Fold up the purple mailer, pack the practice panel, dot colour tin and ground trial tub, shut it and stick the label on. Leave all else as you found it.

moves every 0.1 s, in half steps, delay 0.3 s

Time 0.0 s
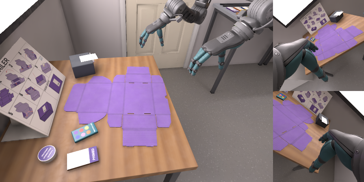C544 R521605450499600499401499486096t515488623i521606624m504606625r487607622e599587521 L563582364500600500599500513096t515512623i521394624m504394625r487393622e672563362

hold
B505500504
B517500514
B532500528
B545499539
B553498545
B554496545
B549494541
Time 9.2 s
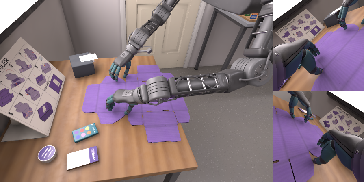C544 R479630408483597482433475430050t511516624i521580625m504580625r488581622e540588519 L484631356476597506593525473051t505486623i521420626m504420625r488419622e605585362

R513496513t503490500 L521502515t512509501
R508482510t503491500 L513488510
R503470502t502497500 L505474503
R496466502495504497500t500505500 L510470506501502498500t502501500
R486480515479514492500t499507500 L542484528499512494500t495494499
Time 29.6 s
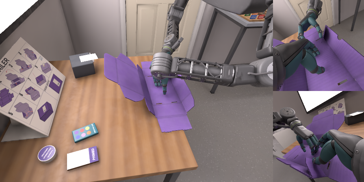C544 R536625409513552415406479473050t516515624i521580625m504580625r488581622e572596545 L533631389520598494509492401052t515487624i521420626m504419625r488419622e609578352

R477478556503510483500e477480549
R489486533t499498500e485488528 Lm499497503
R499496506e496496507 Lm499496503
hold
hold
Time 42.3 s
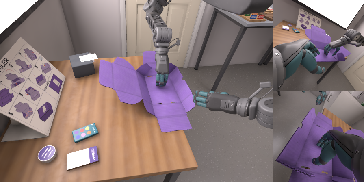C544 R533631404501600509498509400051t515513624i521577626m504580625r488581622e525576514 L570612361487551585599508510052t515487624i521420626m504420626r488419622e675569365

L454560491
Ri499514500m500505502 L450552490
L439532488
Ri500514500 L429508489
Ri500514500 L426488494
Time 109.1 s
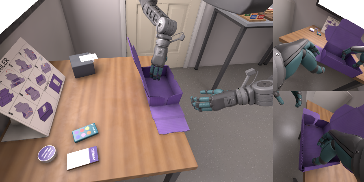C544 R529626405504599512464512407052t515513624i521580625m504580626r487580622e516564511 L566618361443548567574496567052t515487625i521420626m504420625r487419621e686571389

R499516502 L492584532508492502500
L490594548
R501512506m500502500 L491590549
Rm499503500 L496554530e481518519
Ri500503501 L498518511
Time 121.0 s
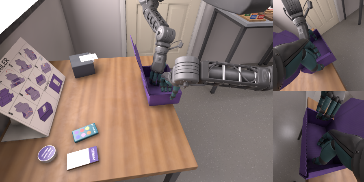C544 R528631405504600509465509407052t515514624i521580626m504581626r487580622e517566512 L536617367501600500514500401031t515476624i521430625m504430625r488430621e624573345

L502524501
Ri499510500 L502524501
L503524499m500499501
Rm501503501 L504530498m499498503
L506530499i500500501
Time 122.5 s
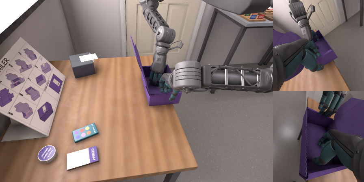C544 R528631404503600509465509407053t515514624i521582625m504580625r487580622e517567512 L535617363498600505513505401029t515476624i521430625m504434622r488430621e623573345

L505512496t500514500i499484500m498476507r500487500
Ri501506501 L506496499i500484500m498474505r500487500
Ri501506501m500505501 L504482505t500509500i501491500m498472503
L502468504499496497500m500491498
R501510506 L504474486511478490500m501504497
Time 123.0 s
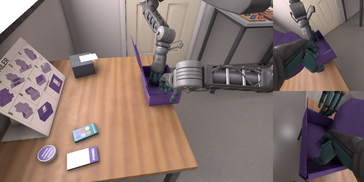C544 R528631404504600508464509407052t515514624i520581625m504580625r487580622e517567512 L535616362499600504514504401056t515487624i520417625m503416629r488419622e623572344

R502502504i501504500 L507490474523460481500i500501500m502510498
R502494504i501503500m499502500 L510500473531452477500m501508498
R502488501504496498500 L508500472532452475500
R494488494503480499500i500496499m500498499 L506500471534454476500m500502499
R491496488500464500500i499495499m500497499 L505500473534454479500
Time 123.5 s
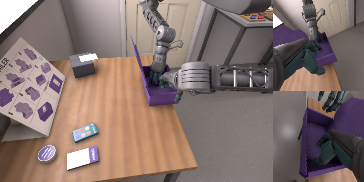C544 R529630405504599510464511407056t515514624i521585626m504584626r487580622e517566512 L537611360507598516535513407062t515491624i521415625m504413626r488416621e624571343

R488500485500458500500 L505502473537456478500
R491502485500456500500m500498500 L505502473539458479500
R489500484500456500500i500499500 L502500473540458480500
R489502484500460500500e491476476 L504498474542460481500
R495508490500474500500 L502498473544460482500
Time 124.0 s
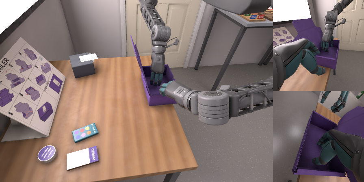C544 R527628403501599512490512401053t515514624i521581625m504581625r487580622e515562510 L539610353513584552574527438060t515491624i521416625m504416625r488416621e629573345

R497514498 L501500472545462483500
R501520503 L491500473546464486500
R502518501 L473500472545468488500
R501514503501500498500 L442500476536476491500e451510507
R500514504i500502501 L413500482524486496500e420502500
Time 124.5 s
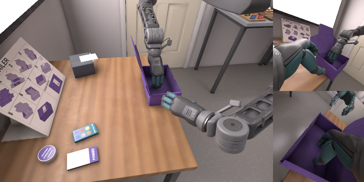C544 R525630400498599512514512402051t515514624i521580625m504580625r487580622e514559505 L538608347497551586595528487060t515491624i521416625m504416625r488416621e633578351

Rm500503501 L399500489510494499500e398494498
Ri500503501 L397502495503498499500e390482500
Ri500504501 L399502504
Ri500505501m500504501 L405502517
L431500547
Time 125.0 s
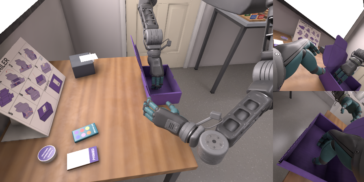C544 R525631399499599510514510402050t515514624i521578625m504578625r487580622e514559505 L515607342487533594597525504060t515491624i521416625m504416625r488416621e610578352

Ri500506501 L465500572
Rm500504501 L503500556
Ri499507501m500504501 L526492523
L534488502
L536490503
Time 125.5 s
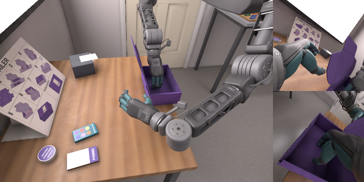C544 R525631400499599510514510402050t515514624i521578625m504580625r487580622e514559505 L499607353488533594597525504060t515491624i521416625m504416625r488416621e599577356

Ri499508500 L536494506
Ri499508500 L538496507
Ri499508500 L539496517501498494500e556506497
Ri499508500 L537494528502496489500t504503500
Ri499508500m499503501 L522488537499496486500t504504500
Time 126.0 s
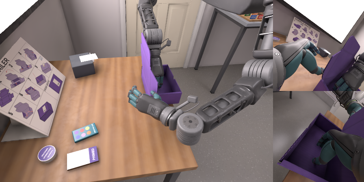C544 R525631400499599510514510402051t515514624i521579626m504581625r487580622e514559506 L509605355487533593597525504057t513488624i521416625m504416625r488416621e613582356

Rm499503501 L500480542497494482500t506506500
R500514504i500509500 L480476540490492478500
L469476535484490476500t507504501
Ri500509500 L463478534480490479500
L464480532481492481500
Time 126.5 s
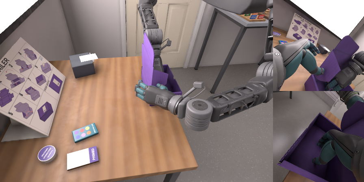C544 R525631400499599510514510402051t515514624i520579625m504581625r487580622e514559506 L513601363487537592599513508060t513490624i521416625m504416625r488416621e624583355

Ri500509500 L476488520488494488500t504498500
Lt503497500
Rm500502501 Lt502496500
Lt501496500
Lt499499500i500505500m500505500r500505500
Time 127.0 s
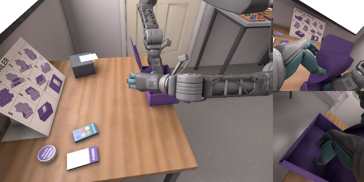C544 R525631399499599510514510402052t515514624i521580625m504581625r487580622e514559505 L505598369489552585599499514064t517495624i521416625m504416625r488416621e623577349

Ri501508501 L501502503501500494500t498500500
Ri501507501 L502506504504502486500t498500500i500505500m500505500r500505500
Rm499502502 L502508504505502484500i500505500m500505500r500505500
L504508505505502484500i500505500m500505500r500505500
L504508505505500484500i500505500m500505500r500505500
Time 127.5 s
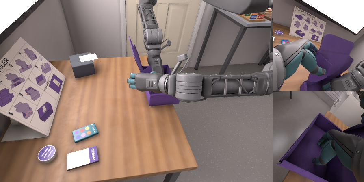C544 R525631399499599510514510402052t515514624i521581625m504581625r487580622e514559505 L505598370490551585599496514059t516494624i521420625m504420625r488420621e622577349

L502508504505500484500i500505500m500505500r500505500
Ri500507500 L504508505505502484500i500505500m500505500r500505500
Rm500502501 L504508505504502486500i500505500m500505500r500505500
Ri500506500 L504510505503500483500i500505500m500505500r500505500
L504508505503500483500i500505500m500505500r500505500
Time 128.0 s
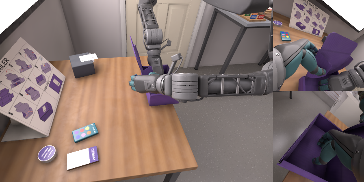C544 R525630399499600510514510402052t515514624i521581626m504580626r487580622e514559505 L506599370499548588597480512052t515494624i521427625m504427625r488427622e619575347

Rm500502500 L504508505502500485500i500505500m500505500r500505500
L503508507502500485500i500505500m500505500r500505500
Li500505500m500505500r500505500
R501508506i500505500 Li500505500m500505500r500505500
R501470506 Li500505500m500505500r500505500
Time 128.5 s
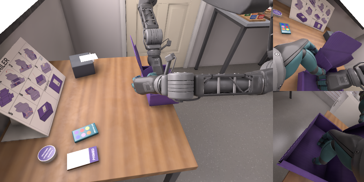C544 R525630399499600510514510402052t515514624i521581626m504581625r487580622e514559505 L507602372507544589593464510044t515494624i521436625m504436625r488436622e616573346

R501424506 Li500505500m500505500r500505500
R497392501i500497500m500499500 Li500505500m500505500r499500500
R495398504500504500500i500495500m500498500e476454509 L496500500i500506500m500505500r500499500
R492438516493516493500i500495500 L480500497i500506500m500505500
R485480533486530484500 L463498496t500495500m500503500r500501500
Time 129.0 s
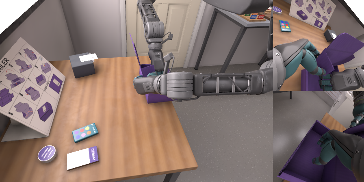C544 R525620400499599511514511402055t515514624i521586626m504582626r487580622e512556506 L508602372508544590593464510037t515494624i521442626m504442626r488442622e616573346

R481500542482538480500 L453498497t501480499i499507497m500504498r500502499
R479502541479540480500 L452500494t502466494i499514493m500507496r500504499
R480502540478538479500 L453500492t503460489i498519491m501511495r500505498
R482504541478538479500 L455500493t503470490i499514493r500503499
R480504540478536479500 L454502495t499503503i500492504m500496503r500503501
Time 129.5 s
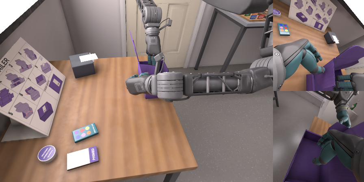C544 R521608408513599496488498401052t515514624i521581626m504580626r487580622e510555524 L498601371508544590593464510009t516476623i520454623m504450624r488443621e606573348

R480502540476536478500 L456502494t500503504
R479500539475536480500 L472500497t500502503r500503501
R479502539475534480500 Lt500496501i501497501
R480502540473532479500 Lt501494500r500502500
R480502540470532479500 Lt500494500
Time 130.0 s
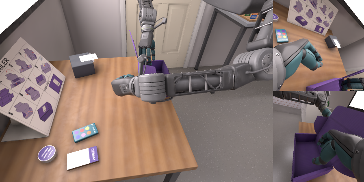C544 R517608417525592471456484412052t515514624i521581626m504580626r487580622e516562541 L487601369508544590593464510002t515467624i521451625m504451625r488447622e594571351

R477500537470532479500 Lt500495500
R477500537470532479500 Lt500495500
R477502537468532480500 Lt501495499i499504499m500501500
R476502539467530482500 Lt502483493i499511496m500505498
R475502541467528482500 Lt504472486i498518492m500508496
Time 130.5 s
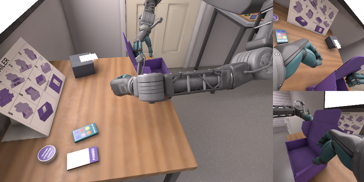C544 R510607427528572437426475438052t515514624i521581626m504580626r487580622e534571561 L487602369507544589593464510000t515460625i521449626m504450625r488449622e593570351

R475500541464528482500 Lt503479490i498513494m500506497
R473502540463526484500 Lt502489496i498508497m500502499
R475502536464524485500 Lt501500500i501503499m501499500
R484500523477516491500 Lt501501500i502503499
Li501502499
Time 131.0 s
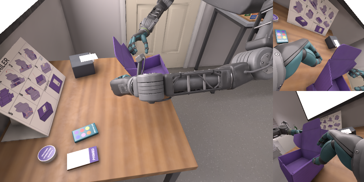C544 R504606436519546413410473466052t515514624i521581626m504580626r487580622e551579567 L487602369507544589593464510000t514456623i520449626m503452624r488449622e593570351

Lt501499499
hold
hold
hold
Lt501497499 B503500500
